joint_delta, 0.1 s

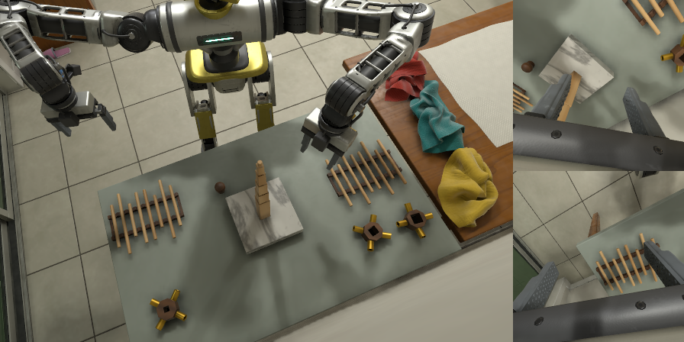R joints 34 104 -14 127 -68 98 -147, 277 -374 251, 0 0 -100, 0 100 0, 110. L joints 115 52 -100 103 108 -86 6, 446 206 254, 9 -15 -98, 71 71 -4, 68. Torso joints 339. Base. Camera 810 37 1005, -42 2 -91, 12 99 -4

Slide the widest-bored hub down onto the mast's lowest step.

R500500498501499499500500 L476505480438477444269500 T501
